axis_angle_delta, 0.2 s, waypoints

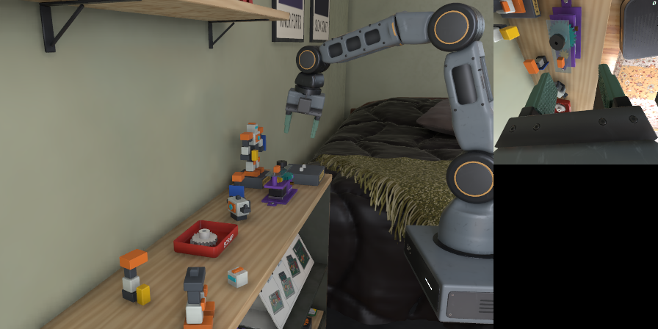R 444 -216 195, 17 -8 -98, -98 8 -17, 60. Camera 461 1000 414, 10 -96 -25, -99 -10 -2

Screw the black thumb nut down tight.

position: 0.4 -0.6 -0.3; rotation: 0.76 0.61 -0.22 0.4
